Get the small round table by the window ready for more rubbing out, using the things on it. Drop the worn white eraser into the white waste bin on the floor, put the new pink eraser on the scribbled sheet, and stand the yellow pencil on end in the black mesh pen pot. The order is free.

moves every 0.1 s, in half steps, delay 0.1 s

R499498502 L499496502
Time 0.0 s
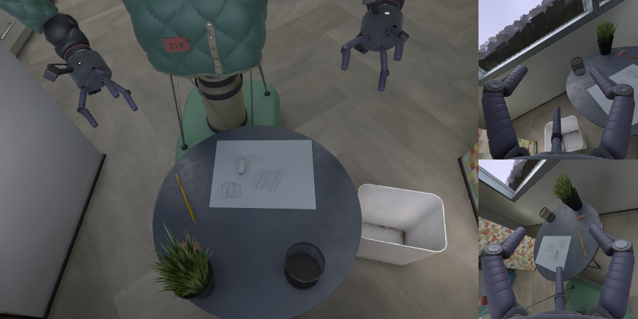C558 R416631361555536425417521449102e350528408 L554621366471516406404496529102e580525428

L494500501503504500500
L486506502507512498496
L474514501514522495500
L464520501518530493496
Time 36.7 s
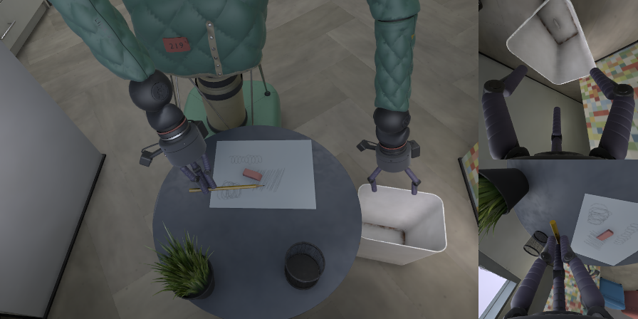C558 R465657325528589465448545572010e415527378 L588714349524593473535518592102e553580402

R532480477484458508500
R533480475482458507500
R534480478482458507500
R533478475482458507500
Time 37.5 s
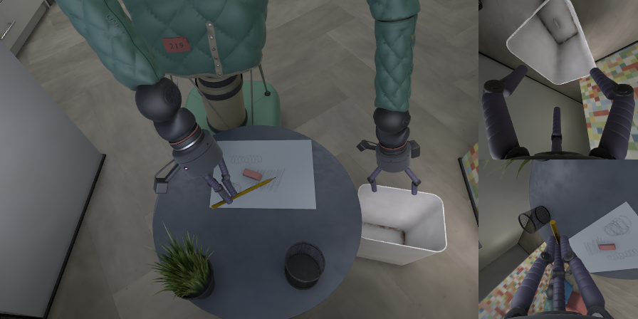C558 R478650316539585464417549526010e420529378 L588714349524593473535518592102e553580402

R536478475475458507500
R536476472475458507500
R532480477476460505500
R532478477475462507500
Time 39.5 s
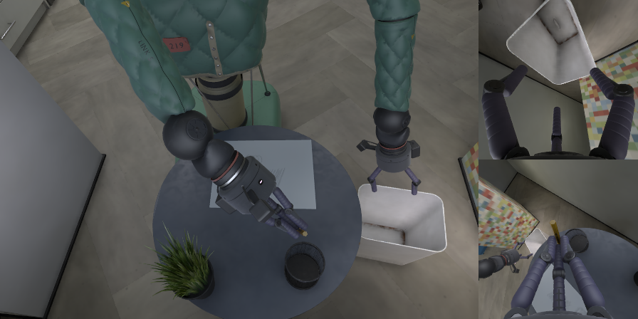C558 R510635292567563461452496412010e433553383 L588714349524593473535518592102e553580402

R539486471466474505500e525532476
R539492471472480504500e527532477
R533500475480486503500e525530476
R522500487490492500500
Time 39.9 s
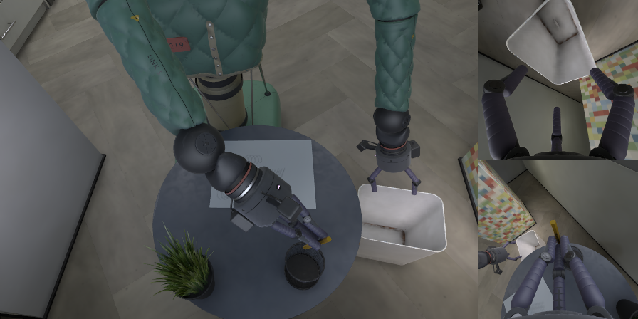C558 R518633286571558460468476408010e437557379 L588714349524593473535518592102e553580402

hold
hold
hold
R499496502
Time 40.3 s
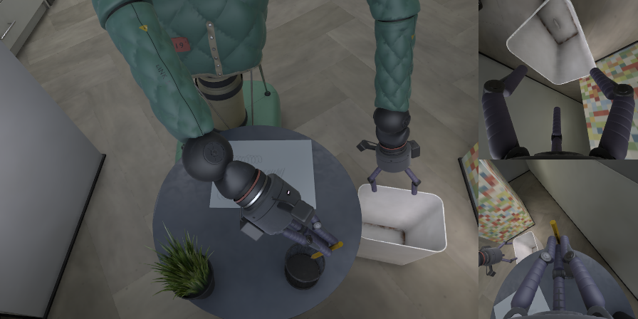C558 R521634284573556460471472408010e439559377 L588714349524593473535518592102e553580402

hold
R499500502
R498518503
R496542502
R498576503e508558489
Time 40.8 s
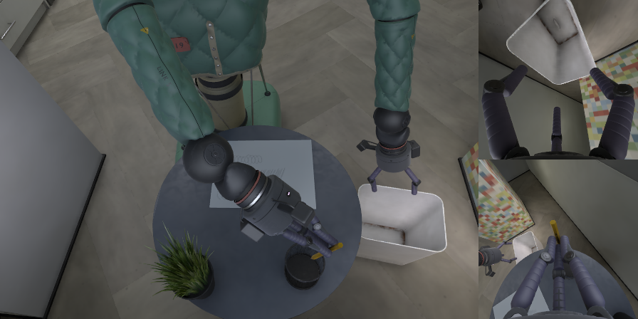C558 R521636284573556460471473408010e439560377 L588714349524593473535518592102e553580402

R497596500e511574486
R496600502e511578486
R495590504e510580493
R496568505e509560492
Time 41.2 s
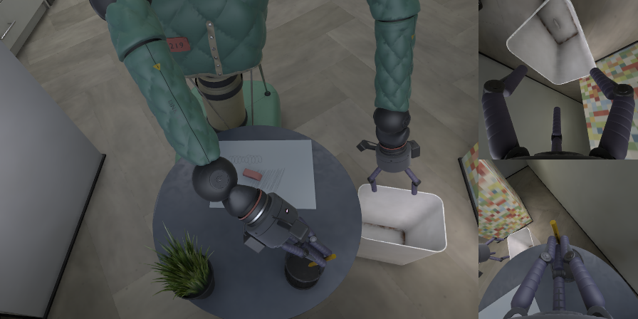C558 R521653284573556461471473408010e441572375 L588714348524593473535518592102e553580402

R496546505499500502521
R498520503
hold
hold
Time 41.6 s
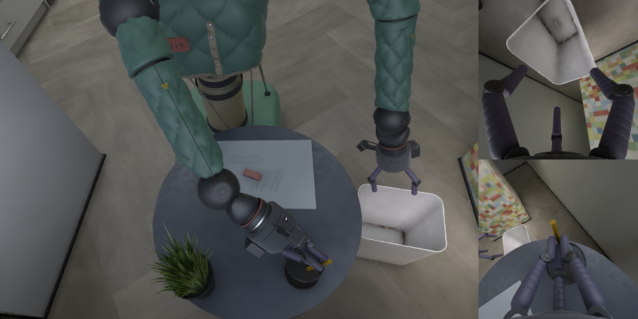C558 R520662284573556461472472408010e442580374 L588714349524593473535518592102e553580402

hold
hold
hold
hold
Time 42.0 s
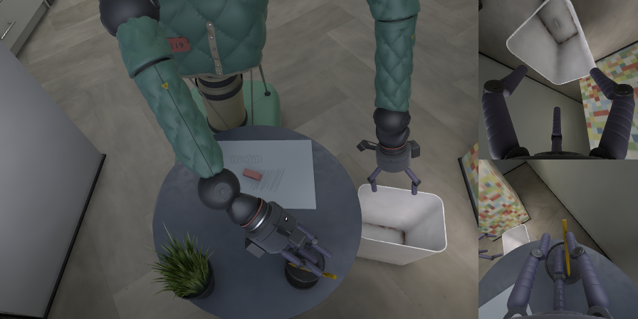C558 R520661284572556460472472408031e442580374 L588714349524593473535518592102e553580402

R487484508
R474468515498500499505
R458448523
R449436535500500500527
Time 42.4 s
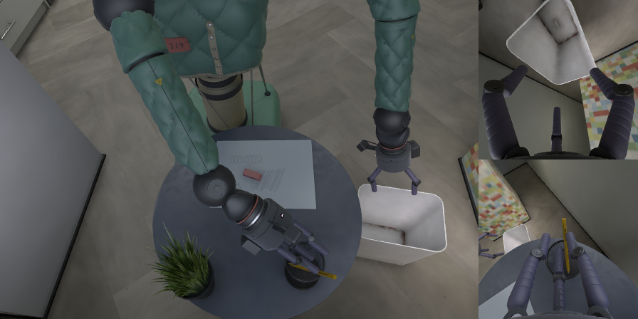C558 R518658285573556460471472408031e440577374 L588714348524593473535518592102e553580402

R446426542
R446422549502500501540
R451424553501500498540
R458428553501498498540
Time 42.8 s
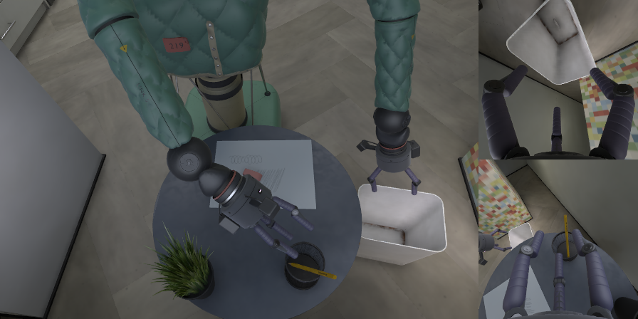C558 R509646293572556460471472409062e432561378 L588714349524593473535518592102e553580402

R470440547500498500530
R478454536
R488472523
hold
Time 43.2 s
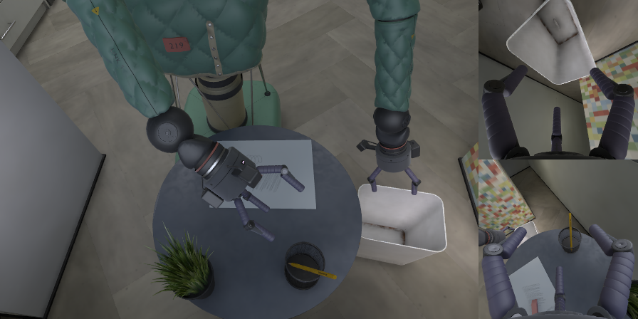C558 R503636300572556460471471409102e426549385 L588714349524593473535518592102e553580402

hold
hold
hold
hold
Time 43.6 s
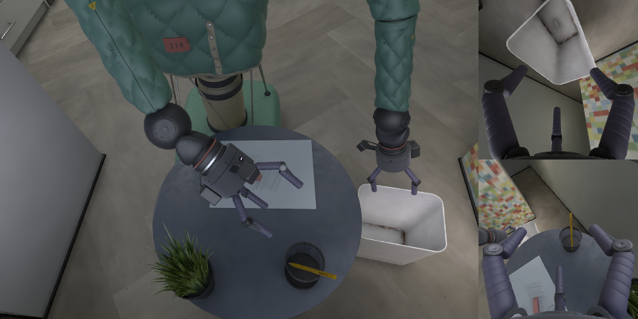C558 R503636301572556460472472408102e425547385 L588714349524593473535518592102e553580402

hold
hold
hold
hold
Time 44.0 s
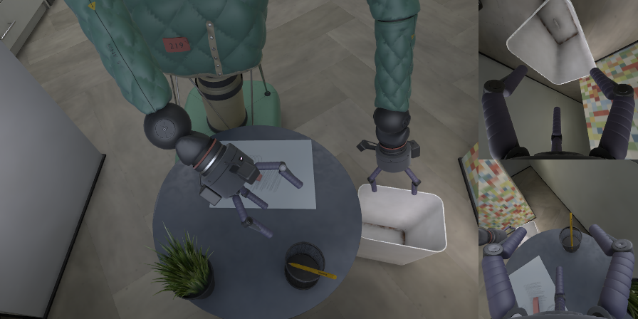C558 R503636301572556460472472408102e425547385 L588714348524593473535518592102e553580402

done
